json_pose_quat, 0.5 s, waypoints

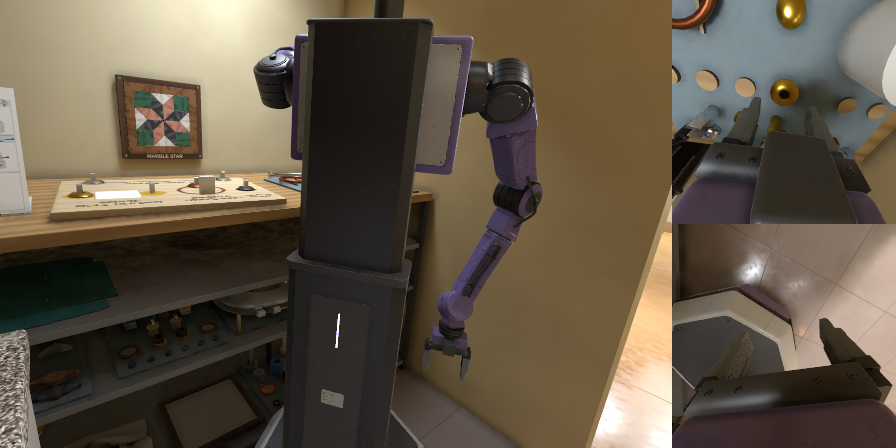R 200 -241 421, 0 0 -100, 0 -100 0, 94. L 613 183 935, -1 0 -100, 82 -57 -1, 64. Base. Camera -738 -131 1082, 93 25 -27, 27 -96 7
{"right": {"position": [0.200, -0.241, 0.421], "rotation": [0.000, -1.000, 0.000, 0.000], "gripper": 0.094}, "left": {"position": [0.613, 0.183, 0.935], "rotation": [0.002, -0.885, -0.465, 0.002], "gripper": 0.064}, "base": [0.000, 0.000, 0.000]}

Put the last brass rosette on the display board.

{"left": {"position": [0.613, 0.184, 0.877], "rotation": [-0.002, -0.887, -0.461, -0.001]}}
